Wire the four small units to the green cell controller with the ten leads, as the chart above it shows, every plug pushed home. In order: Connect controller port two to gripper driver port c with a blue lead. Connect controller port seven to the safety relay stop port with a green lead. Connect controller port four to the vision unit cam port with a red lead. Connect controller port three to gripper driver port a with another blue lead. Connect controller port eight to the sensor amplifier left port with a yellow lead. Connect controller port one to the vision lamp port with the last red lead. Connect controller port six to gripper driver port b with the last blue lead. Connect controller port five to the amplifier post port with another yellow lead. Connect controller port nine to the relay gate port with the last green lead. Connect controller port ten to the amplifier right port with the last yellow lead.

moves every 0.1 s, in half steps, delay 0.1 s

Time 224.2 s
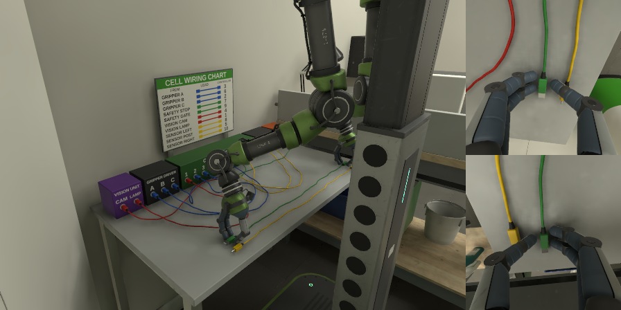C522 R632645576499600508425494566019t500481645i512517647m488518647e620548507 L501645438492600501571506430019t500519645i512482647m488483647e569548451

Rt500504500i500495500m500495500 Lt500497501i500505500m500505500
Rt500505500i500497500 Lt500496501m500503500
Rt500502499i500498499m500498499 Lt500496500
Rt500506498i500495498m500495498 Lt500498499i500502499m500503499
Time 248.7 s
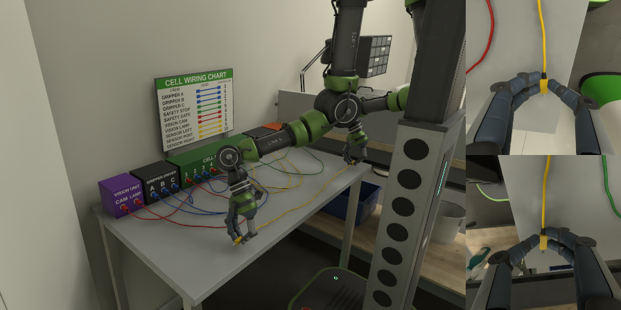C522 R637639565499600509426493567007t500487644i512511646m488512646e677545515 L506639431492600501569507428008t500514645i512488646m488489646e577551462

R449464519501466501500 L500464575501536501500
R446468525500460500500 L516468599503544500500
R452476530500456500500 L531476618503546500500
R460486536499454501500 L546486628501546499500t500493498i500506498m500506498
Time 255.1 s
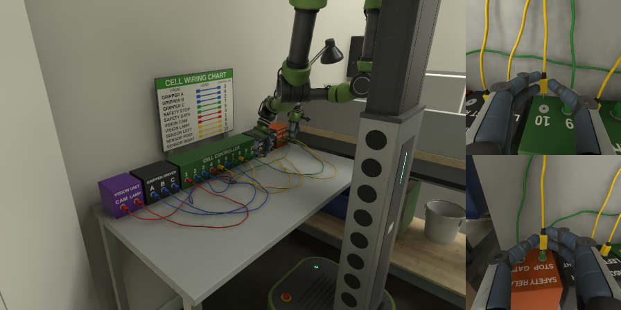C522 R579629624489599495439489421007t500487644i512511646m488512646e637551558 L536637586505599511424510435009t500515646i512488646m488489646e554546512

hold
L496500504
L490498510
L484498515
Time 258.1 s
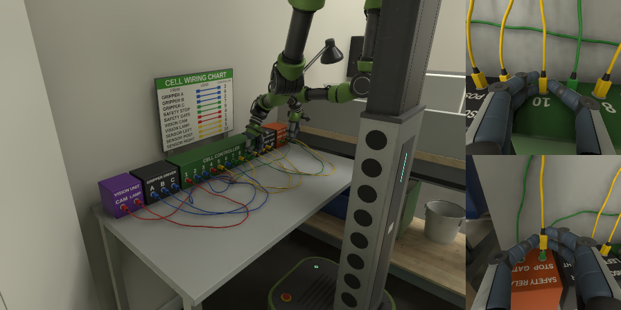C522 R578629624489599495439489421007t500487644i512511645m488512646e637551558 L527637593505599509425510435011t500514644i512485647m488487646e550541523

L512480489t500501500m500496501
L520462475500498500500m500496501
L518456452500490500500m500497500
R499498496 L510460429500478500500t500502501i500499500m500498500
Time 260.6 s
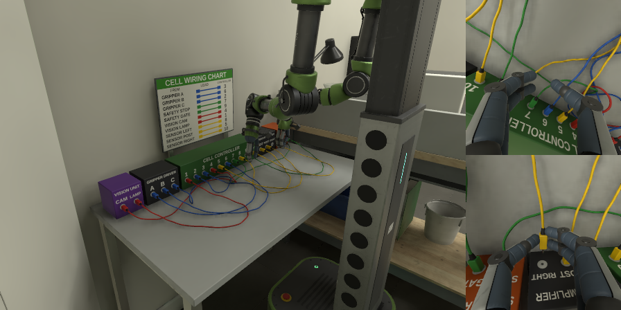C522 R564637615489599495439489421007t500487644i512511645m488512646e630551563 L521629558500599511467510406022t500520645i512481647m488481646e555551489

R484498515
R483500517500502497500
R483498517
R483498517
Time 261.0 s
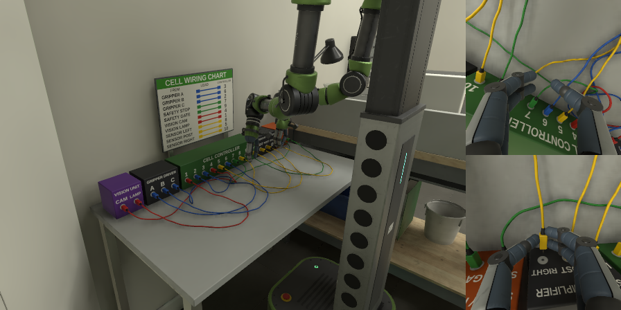C522 R561637617489599495439489422007t500487644i512511645m488512646e627551565 L521629558500599511467510406022t500520645i512481647m488481646e555551489

R484498515
R484498515
R484498515t500508497i500493498m500493497
R484498515t500513495i500490496m500490496
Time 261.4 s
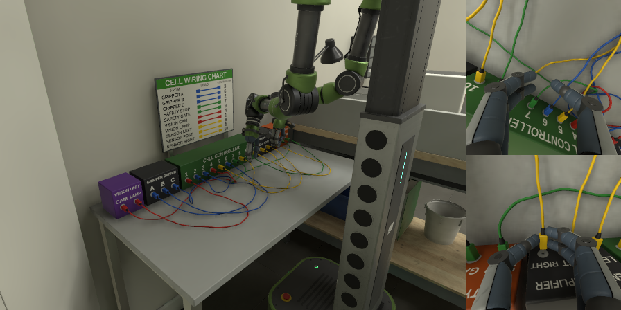C522 R558637620490599495438490422007t500487644i512511645m488512646e623550567 L521629558500599511467510406022t500520645i512481647m488481646e555551489

R481498518t500514494i500488495m500488495
R480498519t500516493i500486494m500487494
R478498521t500517492i500484493m500485493
R480496519m500484493
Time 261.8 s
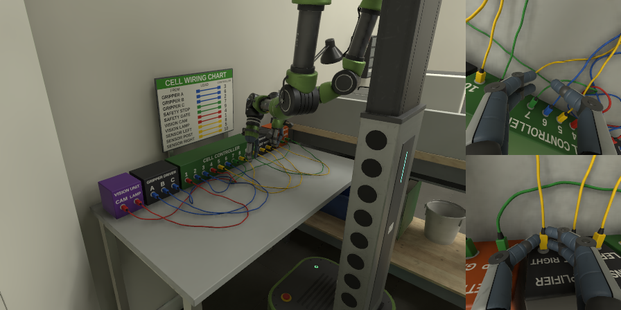C522 R557637622491599494438490422006t500488644i512511646m488512645e620550569 L522629557500599511467510406022t500520645i512481647m488481646e555551489

hold
Rt500518491i500485493m500485494
hold
hold
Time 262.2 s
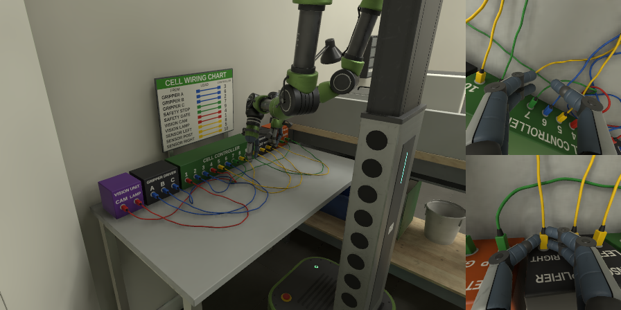C522 R556637622492599494438490422006t500489643i512512646m488512646e618549570 L522628557500599511467511406022t500520645i512481647m488481646e555551489

R491498506501500501500t500509496i500492497m500492497
R499500499500500500500t500499500i500499500m500499500
Rt500498500i500501500m500501500
Rt500497500i500503500m500502500
R500500500t500497500i500504500m500504500
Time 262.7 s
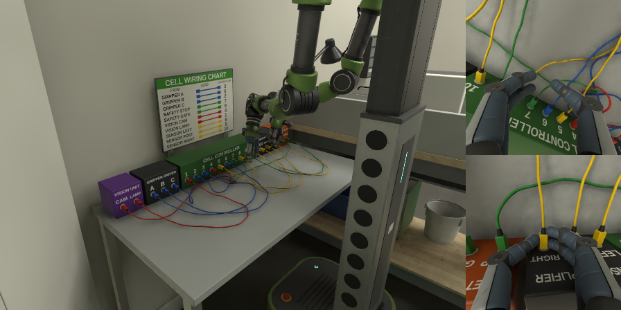C522 R556637622492599494438490422010t500486644i512513646m488513646e619550570 L521629558500599511467510406022t500520645i512481647m488481646e555551489

R504496496 L499498496t500504500i500496500m500496500
R516476485t500498500m500504500 L485490476503502509500t500513500i500487500m500487500
R526458467501500501500t500497500i500504500m500506500 L465484453505506514500t500520500i500480500m500480500
R535450436506502506500t500487501i500513500m500513500 L442476425509510524500i500483500m500483500
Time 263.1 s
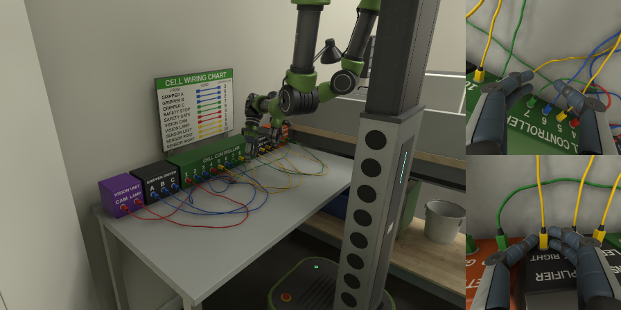C522 R557636622492599494438490422016t500483644i512516646m488517646e620550569 L520628557498599512467510406037t500528646i512474647m488474647e555551488

R534454406514504512500t500479502i500521501m500520501 L424468404512514530500
R520456391522508520500t500479501i500520500m500519501 L413464392514516534500t500504500
R502452390529510527500 L410462387513518537500
R486446397532512533500 L407462387515518538500
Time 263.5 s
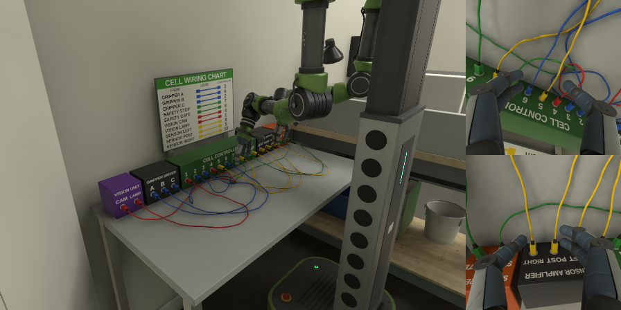C522 R561628608485599502437492423056t500463645i512536647m488536647e633551561 L508624542485597519458511410063t500541646i512460647m488460647e561551474

R479444401533512535500i500503500m500503500 L409462388515518538500
R476446406533512535500 L409462391515518538500
R478448410533512535500 L414464394513516537500
R480456425528510529500 L427470410511514531500
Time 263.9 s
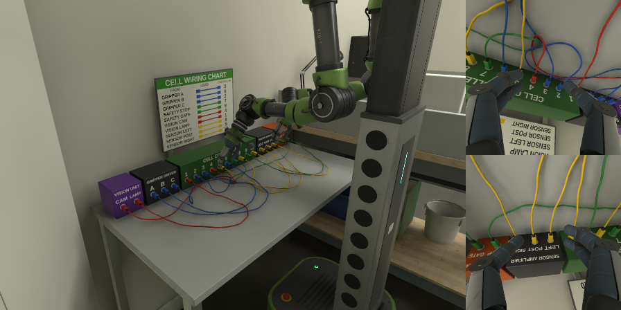C522 R557619593468592522433495426064t500459645i512540647m488540647e646550559 L493618525469590529447509415064t500541646i512460647m488460647e573548462

R484464440522508523500 L443476427508510526500
R491478464 L464484454504506518500
hold
R499496493501500504500
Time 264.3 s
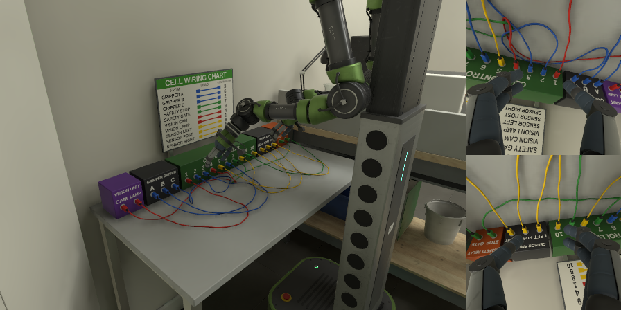C522 R554614584459584535430495428064t500459645i512540647m488540647e649550562 L484614514460584535442506419064t500541646i512460647m488460647e585545462

hold
R501500499
hold
hold
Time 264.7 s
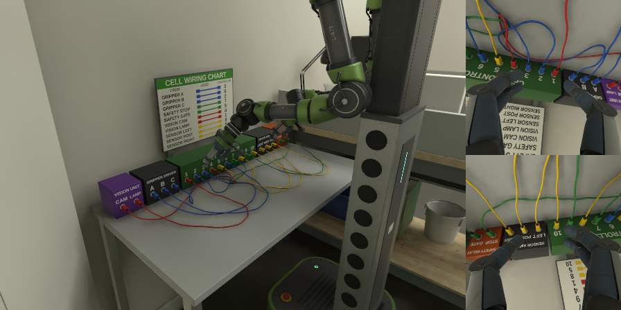C522 R554614584458584535430495428064t500459645i512540647m488540647e650550562 L483614514458584535441505419064t500541646i512460647m488460647e586545462

hold
hold
hold
hold
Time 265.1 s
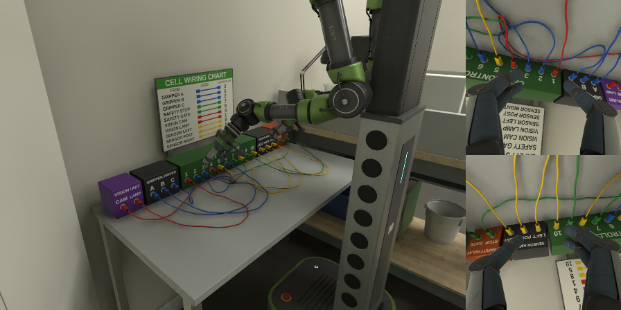C522 R554614584458584535430495428064t500459645i512540647m488540647e650550562 L483614514458584535442505419064t500541646i512460647m488460647e586545462

hold
hold
hold
hold
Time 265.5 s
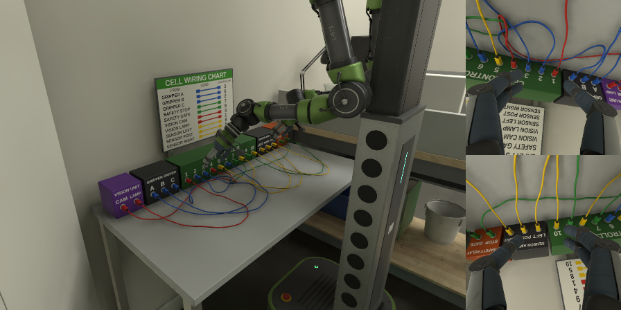C522 R554614584458584535430495428064t500459645i512540647m488540647e650550562 L483614514458584535442505419064t500541646i512460647m488460647e586545462

done
